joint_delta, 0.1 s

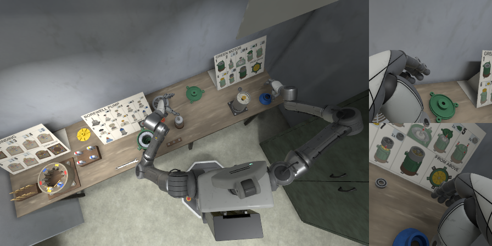R joints 91 78 -131 104 28 -18 91, 653 -422 160, -1 -1 -100, 99 10 -1, 104, tips 8 -15 131, 25 118 132, 7 117 132, -11 118 129. L joints 10 36 1 139 47 -77 71, 555 240 291, 19 -74 -64, -97 -26 1, 104, tips 8 15 130, 25 -117 132, 7 -117 133, -12 -118 128. Torso joints 812. Base. Camera 97 202 1436, 28 -1 -96, -7 -100 -1

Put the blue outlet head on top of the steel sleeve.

R466489484400461691401500t500499500i500500500m500500500r500500500 L499500500500499501499500t500500499i500500500r500501500 T501
